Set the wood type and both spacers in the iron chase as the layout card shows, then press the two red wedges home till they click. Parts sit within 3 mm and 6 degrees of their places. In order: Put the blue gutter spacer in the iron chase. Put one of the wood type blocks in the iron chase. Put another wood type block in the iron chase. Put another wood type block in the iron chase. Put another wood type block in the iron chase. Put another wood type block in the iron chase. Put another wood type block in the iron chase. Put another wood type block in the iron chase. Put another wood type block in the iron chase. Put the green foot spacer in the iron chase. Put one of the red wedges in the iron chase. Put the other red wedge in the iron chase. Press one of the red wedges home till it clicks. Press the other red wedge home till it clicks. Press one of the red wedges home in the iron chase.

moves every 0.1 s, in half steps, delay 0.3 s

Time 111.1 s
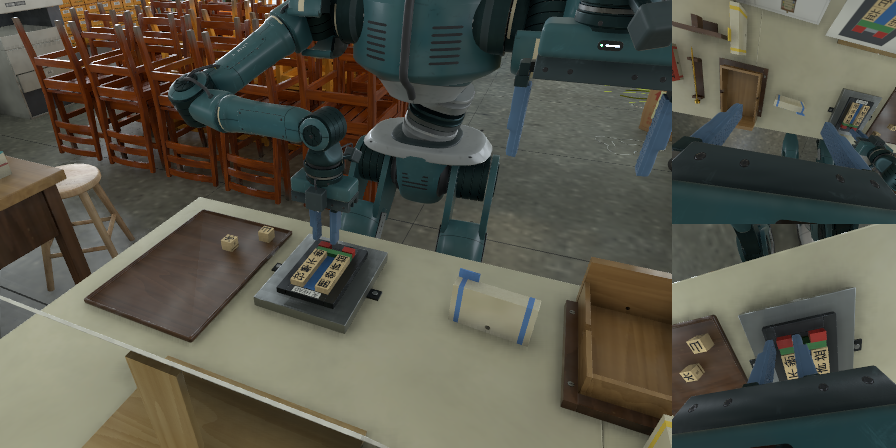C533 R493621426500600500591501458012e431567469 L559551356500600500409500542110e622508393

hold
R501504498
R499508497
R499510497
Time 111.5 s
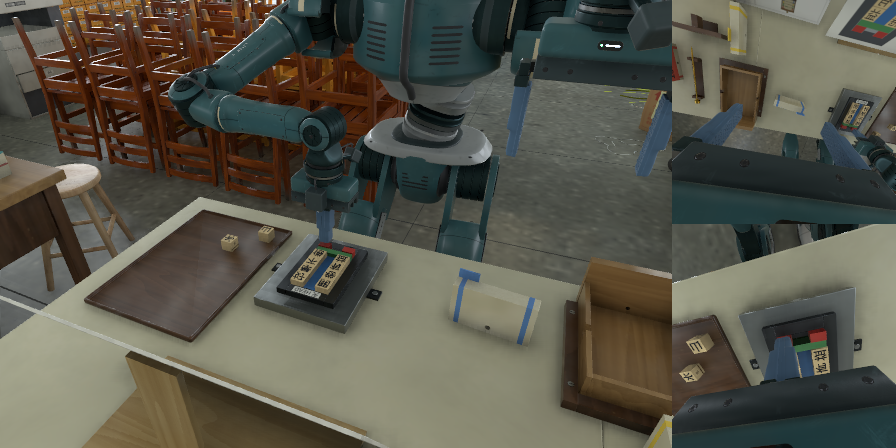C533 R493621426500600500591501458000e431567469 L559551356500600500409500542110e622508393

R498512499
R500514500
R499518502
R499520502
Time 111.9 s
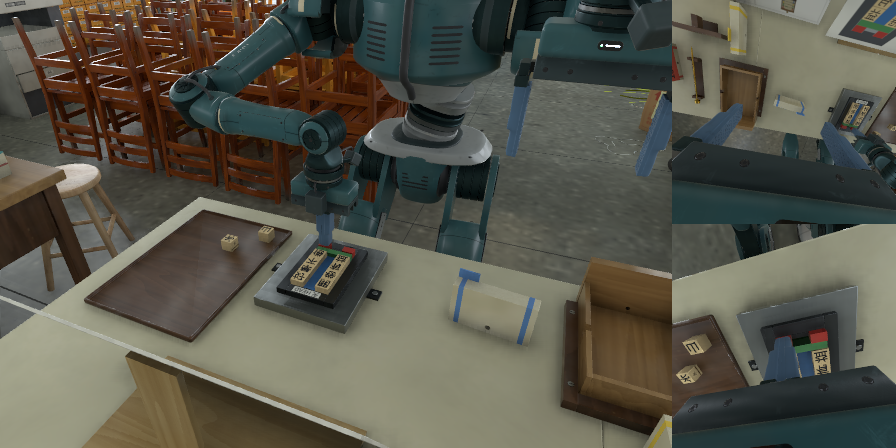C533 R493623426500600500591500458000e431567469 L559551356500600500409500542110e622508393

hold
hold
R499506502
R499496502
R500488500
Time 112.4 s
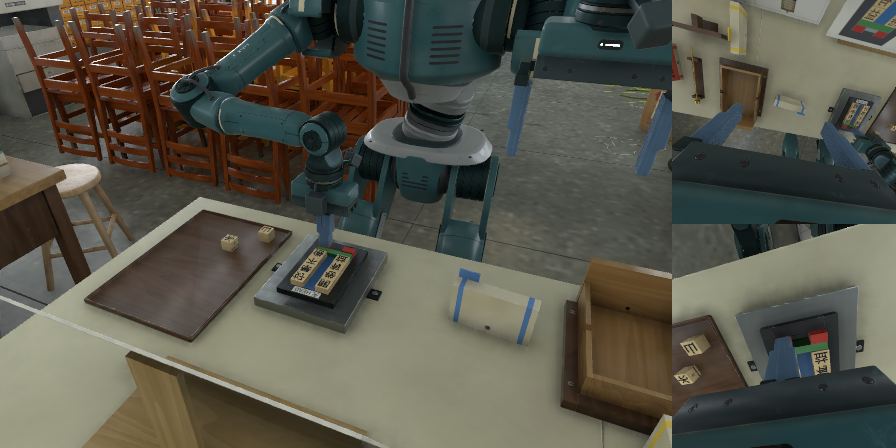C533 R493623426500600500591500458000e431567470 L559551357500600500409500542110e622508393

R503482499
R513486494
R524492487
R537496480
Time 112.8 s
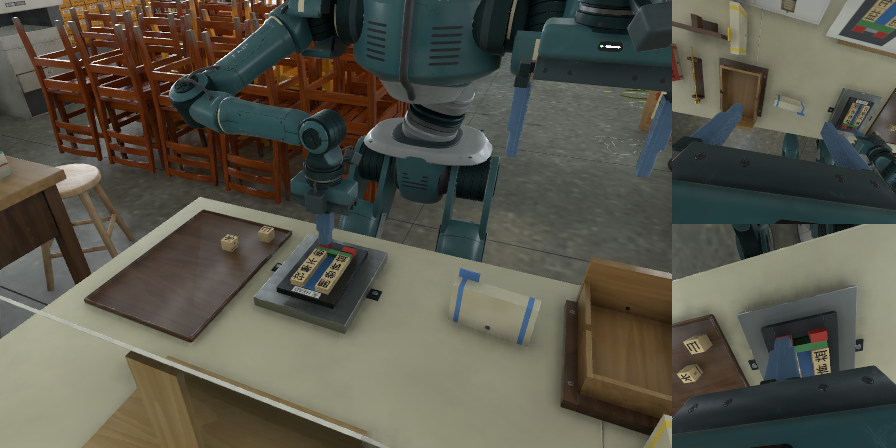C533 R493621426500600500591501458000e431567469 L559551356500600500409500542110e622508393

R545498480
R538502483
R526506488
R512510496
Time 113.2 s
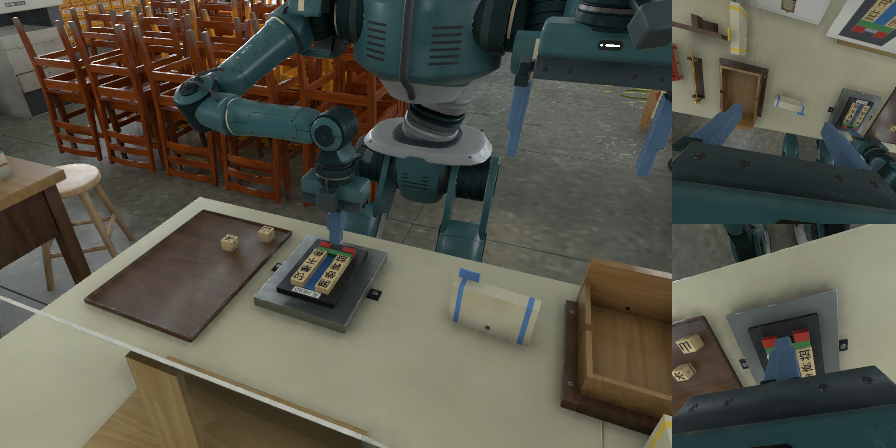C533 R500620422500600501591501458000e436568463 L559551356500600500409500542110e622508393

R503514499
R500516500
R500516500
R500516500
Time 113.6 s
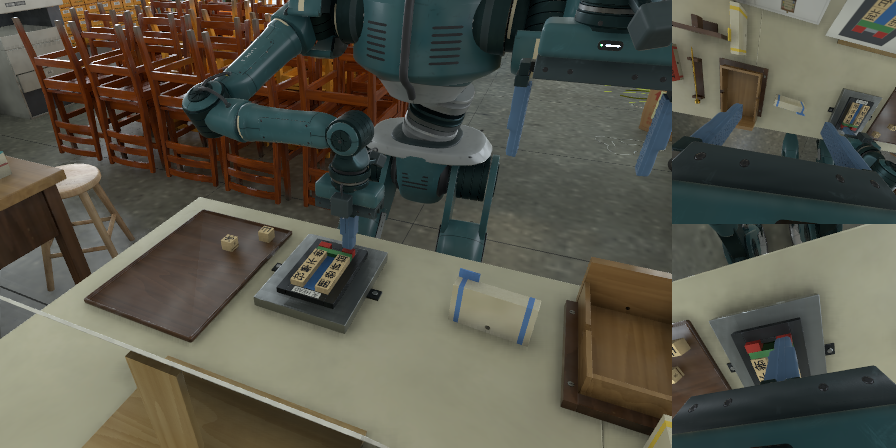C533 R503622421499600501591501458000e439569460 L559551356500600500409500542110e622508393

R500522500
R499522502
hold
R500514500
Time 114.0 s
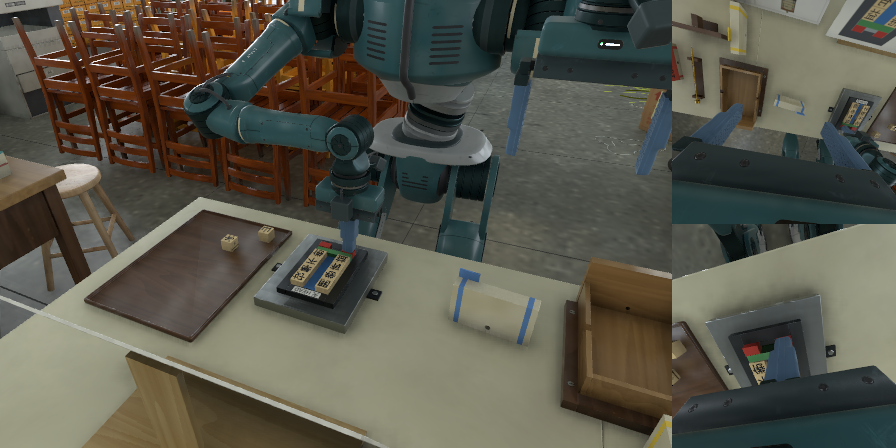C533 R503623421499600500591500458000e440570461 L559551357500600500409500542110e622507393

R500506500
R500498500500500500500
R500492500
R501490503
R501494505
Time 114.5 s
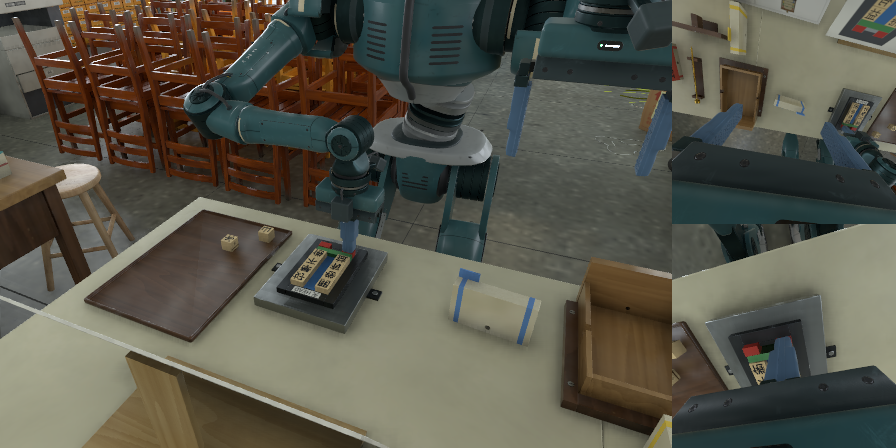C533 R503623421499600500591501458000e440570461 L559551356500600500409500542110e622508393

hold
hold
hold
R500500500500500500530
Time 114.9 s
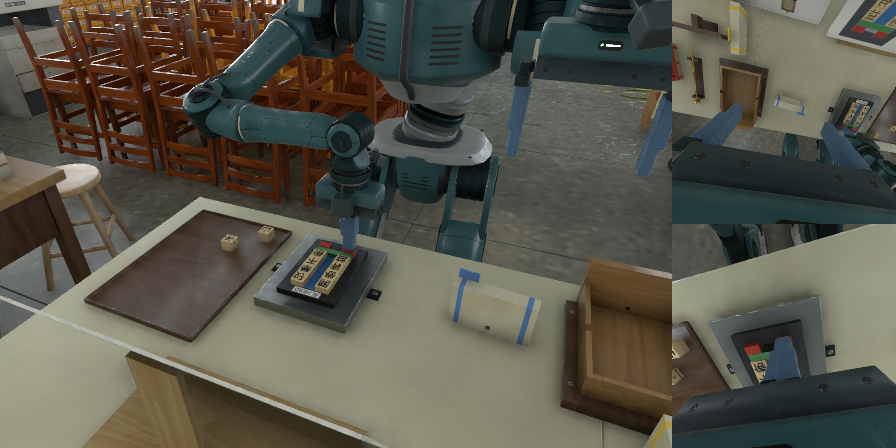C533 R504622422499600500591501458000e439569461 L559551356500600500409500542110e622508393

hold
hold
hold
hold
hold
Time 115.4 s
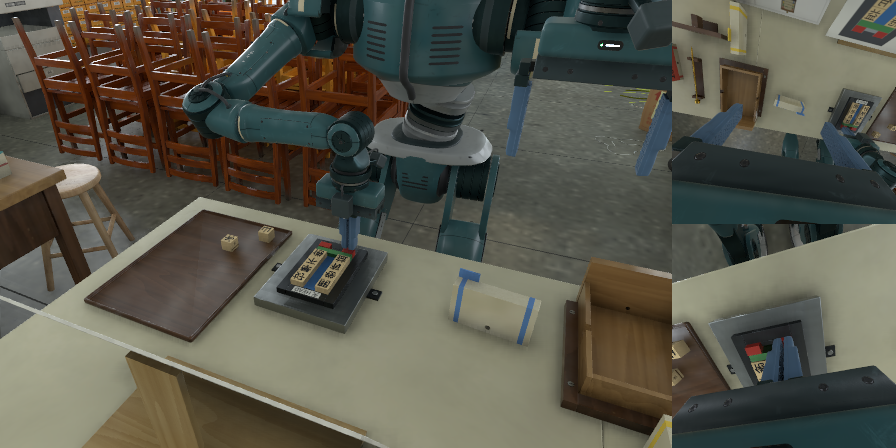C533 R504622422499600500591501458012e439569461 L559551356500600500409500542110e622508393

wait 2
R500502500
R500508500
R500512500
R500512500
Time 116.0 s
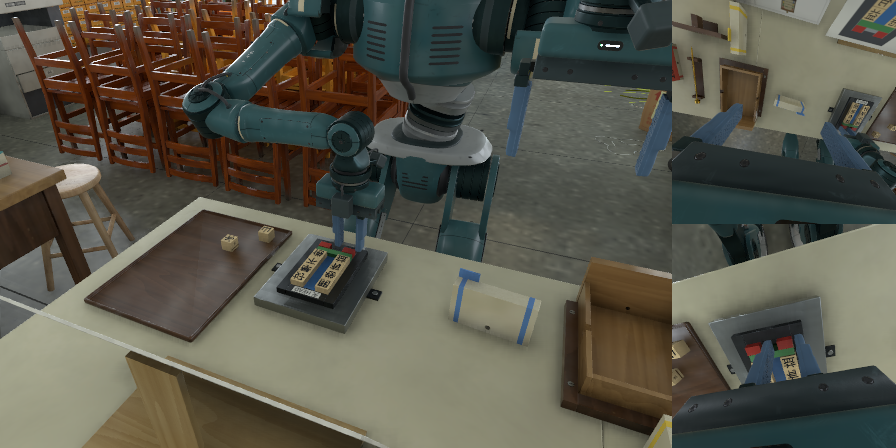C533 R504622422499600500591501458030e439569461 L559551356500600500409500542110e622508393

R500508500
R500504500
hold
hold
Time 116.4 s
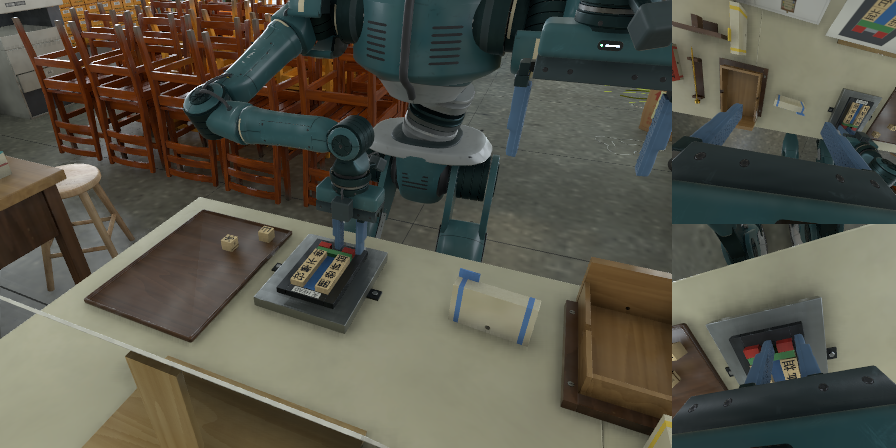C533 R504624422499600500591501458030e440570461 L559551356500600500409500542110e622508393

R500500500500500500481
hold
hold
hold
hold
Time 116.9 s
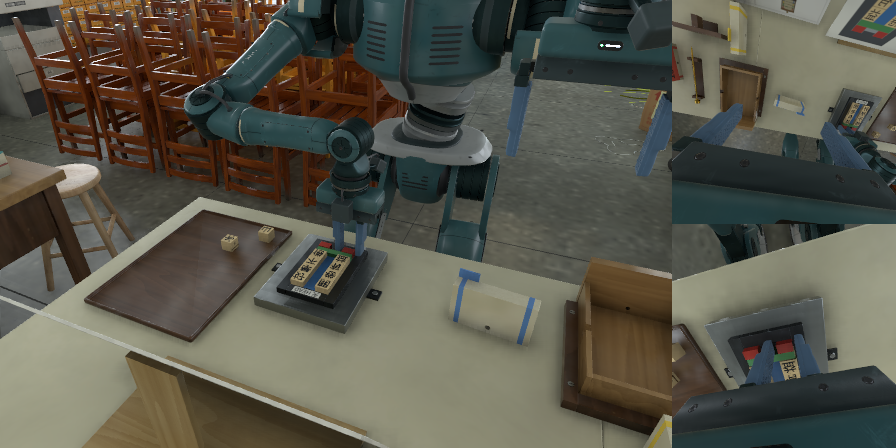C533 R504624422499600500591501458022e440570461 L559551356500600500409500542110e622508393

R500498500
hold
hold
R500498500500500500510
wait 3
R500496500
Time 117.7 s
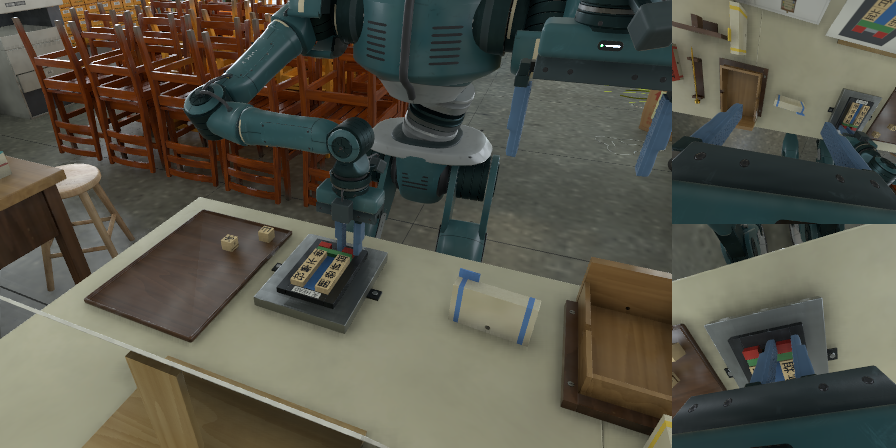C533 R504624422499600500591501458031e440570461 L559551356500600500409500542110e622508393

R500490500
R500486500
R500486500e497486493
R493486503e491486499
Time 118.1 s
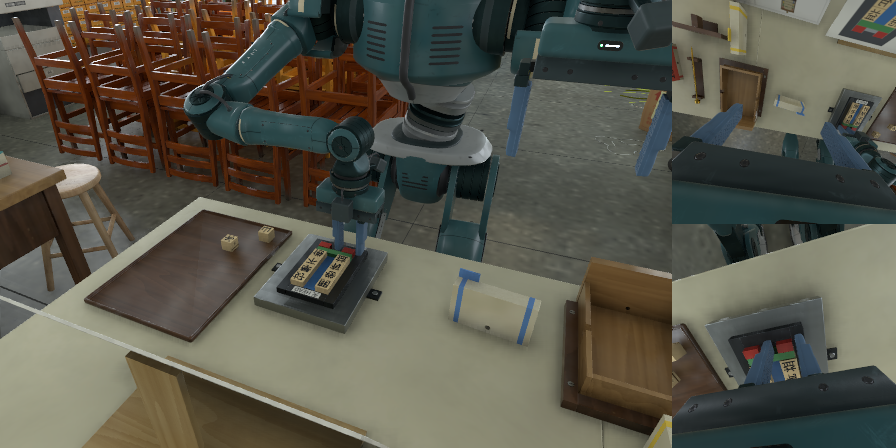C533 R504623422499600500591501458031e440570461 L559551356500600500409500542110e622508393

R482490508
R467494516
R457498521
R458500519
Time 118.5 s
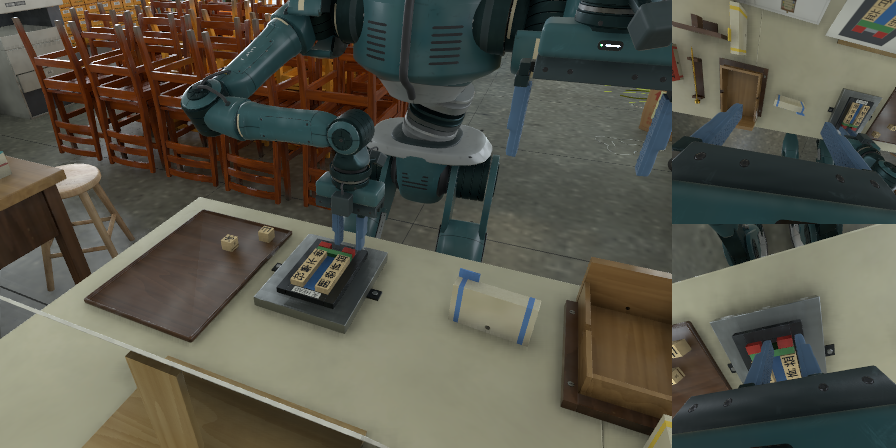C533 R503620422499600500591501458031e438567461 L559551356500600500409500542110e622508393

R468504514
R483510509
R492518505
R497520501
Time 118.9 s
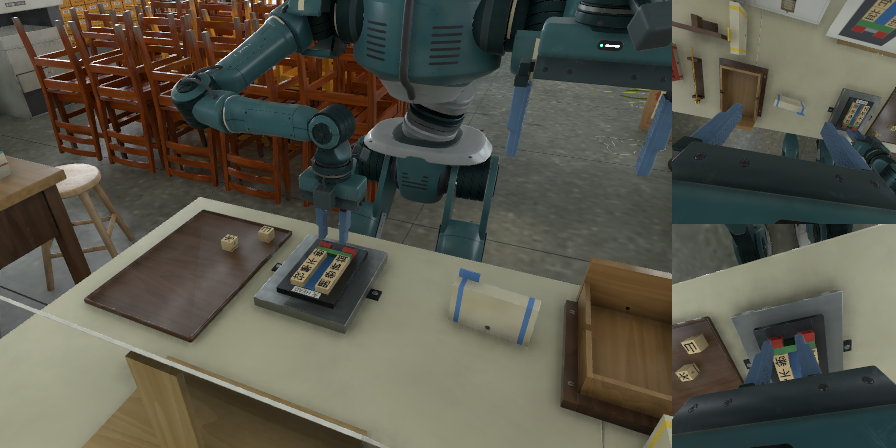C533 R494620426499600500591501458031e431566468 L559551356500600500409500542110e622508393

R500516500
R500510500
hold
hold
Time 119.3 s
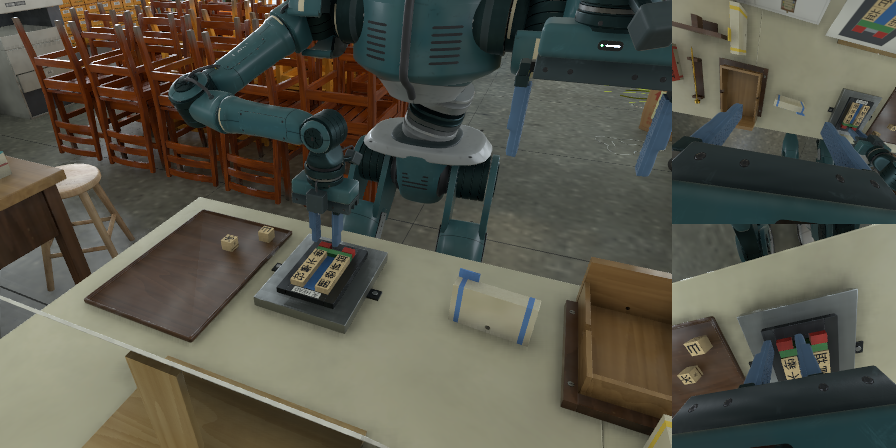C533 R493624427499600500591501458031e431567470 L559551356500600500409500542110e622508393

hold
R500500500500500500480
hold
hold
hold
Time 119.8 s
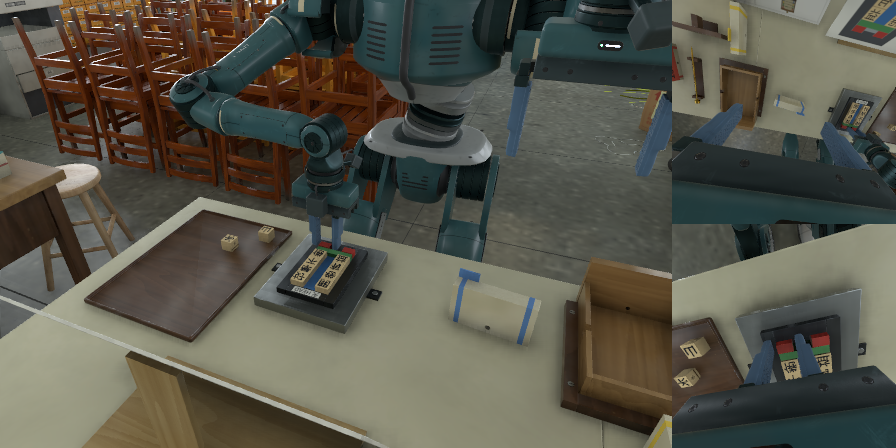C533 R493624427499600500591501458031e431567470 L559551356500600500409500542110e622508393

hold
hold
R500498500
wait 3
R500496500500500500510
hold
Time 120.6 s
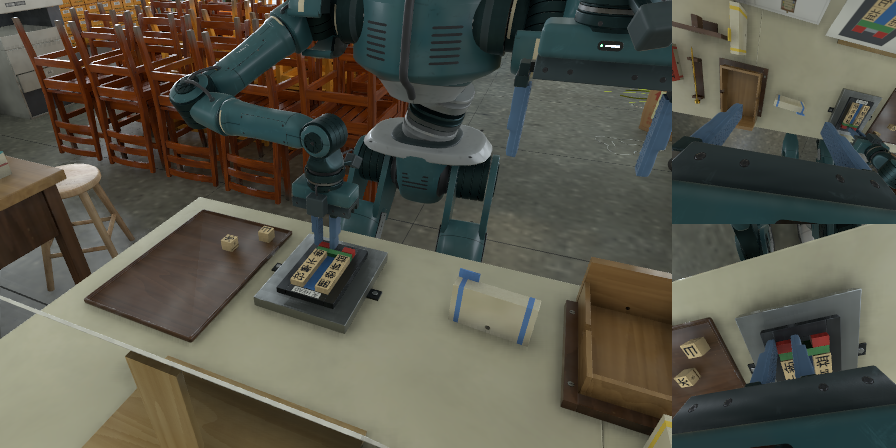C533 R493624427499600500591501458021e431567470 L559551356500600500409500542110e622508393

hold
hold
R500498500
R500492500
R500486500
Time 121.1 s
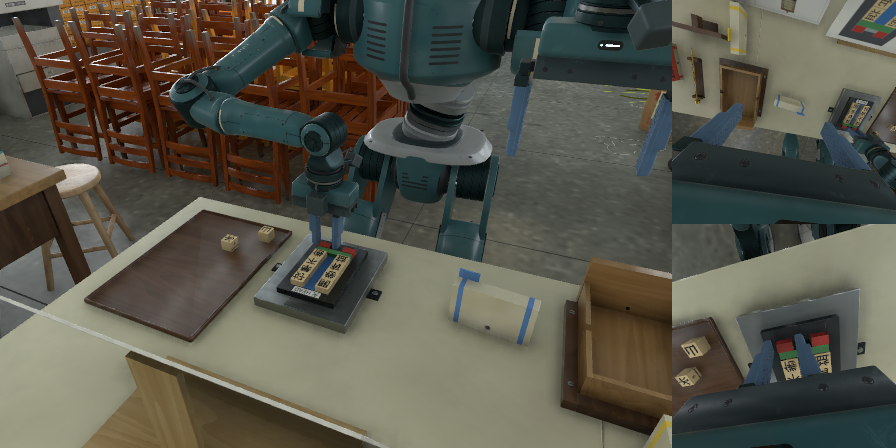C533 R493624427499600500591501458031e431567469 L559551356500600500409500542110e622508393

R500480500
R500484500
R500492500
hold
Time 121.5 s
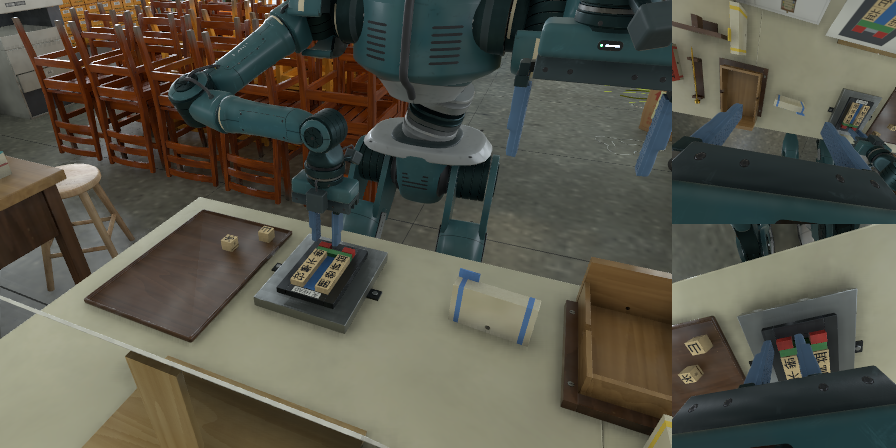C533 R493620427499600500591501458031e431566469 L559551356500600500409500542110e622508393

hold
hold
R499482497500500500540
R499462495500500500540
R497440493500500500540
